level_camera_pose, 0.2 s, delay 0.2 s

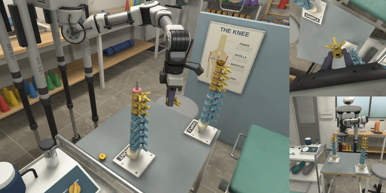R 115 416 606, 1 100 0, 3 0 -100, 32. Base. Camera 1407, 3 56 83, 100 -5 0
R529604401501600500503500400032 B500500500

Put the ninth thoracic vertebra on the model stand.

R514584404500600500462500408026
